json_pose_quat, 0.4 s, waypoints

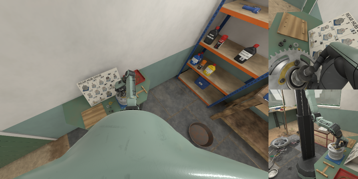R 612 103 142, 0 -9 -100, 2 100 -9, 0, tips 21 42 129, 24 69 131, 8 53 79, -13 50 71. Base. Head -3 58. Camera 97 -4 992, 53 -3 -85, -5 -100 0
{"arm": {"position": [0.612, 0.103, 0.142], "rotation": [0.001, -0.011, -0.999, 0.046], "gripper": 0.000, "thumb": [0.021, 0.042, 0.129], "index": [0.024, 0.069, 0.131], "middle": [0.008, 0.053, 0.079], "ring": [-0.013, 0.050, 0.071]}, "base": [0.000, 0.000, 0.000], "head": [-0.055, 1.013]}

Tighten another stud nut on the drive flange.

{"arm": {"position": [0.612, 0.103, 0.143], "rotation": [0.000, -0.010, -0.999, 0.046], "thumb": [0.022, 0.044, 0.128], "index": [0.024, 0.067, 0.130], "middle": [0.008, 0.054, 0.078], "ring": [-0.013, 0.050, 0.069]}}
